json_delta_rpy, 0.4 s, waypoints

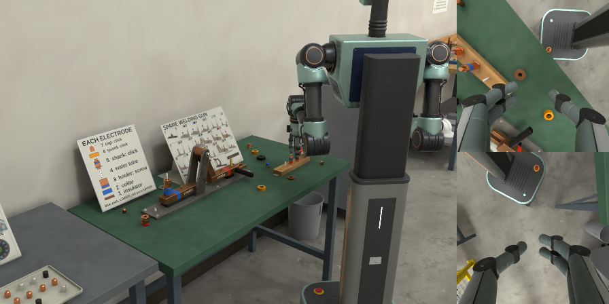R 292 -231 147, -1 0 -100, 87 50 0, 19, tips 0 -18 146, 12 18 147, -12 17 147. L 293 230 147, 0 0 -100, -100 1 0, 48, tips 0 33 145, 12 -32 146, -12 -32 146. Base. Camera -1716 690 940, 93 -7 -36, -8 -100 -1

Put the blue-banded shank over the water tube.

{"right": {"position": {"x": 0.5, "y": 0.0, "z": -0.1}, "thumb": {"thumb_x": 0.0, "thumb_y": -0.1, "thumb_z": 0.0}, "index": {"index_x": 0.0, "index_y": 0.8, "index_z": -0.1}, "middle": {"middle_x": 0.0, "middle_y": 0.1, "middle_z": 0.0}}, "left": {"position": {"x": 87.9, "y": -17.7, "z": -19.2}, "rotation": {"roll": -0.1, "pitch": -0.3, "yaw": 8.2}, "grip": 0.29, "thumb": {"thumb_x": 0.0, "thumb_y": -6.0, "thumb_z": 0.0}, "index": {"index_x": 0.0, "index_y": 5.6, "index_z": 0.0}, "middle": {"middle_x": 0.0, "middle_y": 5.6, "middle_z": 0.0}}, "base": {"forward": 0.0, "left": 0.1, "turn_left": 0.0}}
